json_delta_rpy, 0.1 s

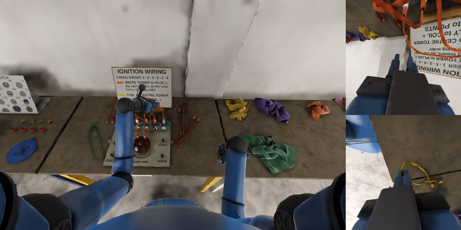R 369 -273 101, 7 2 -100, 100 -1 7, 5. L 629 104 286, 64 -46 -61, 58 81 0, 23. Base. Head 0 52. Camera 105 0 849, 62 0 -79, 0 -100 0

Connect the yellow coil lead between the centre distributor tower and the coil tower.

{"right": {"position": {"x": -2.9, "y": -0.2, "z": -20.8}, "rotation": {"roll": 0.2, "pitch": 0.6, "yaw": 0.0}, "grip": 0.00}}
